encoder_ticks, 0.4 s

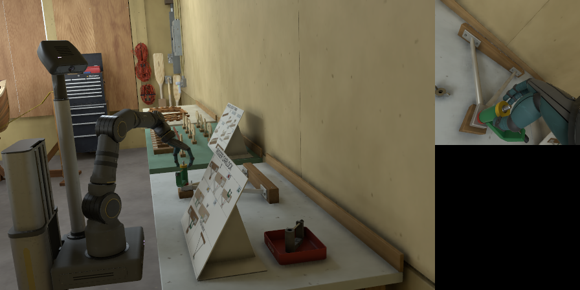R joints -49 12 13 89 -40 79 91, 356 318 137, -1 -2 -100, 93 -36 -1, 36, tips 13 15 105, 18 64 105, 3 63 105. Torso joints 440. Base. Camera 288 -1410 587, 12 97 -21, 99 -13 -6
1489,2184,2198,3059,1593,2945,3080,36,13,15,105,18,64,105,3,63,105,440,0,0,2048

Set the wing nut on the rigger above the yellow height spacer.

1489,2182,2200,3031,1596,2968,3062,34,13,19,104,18,62,105,3,64,105,440,0,0,2048
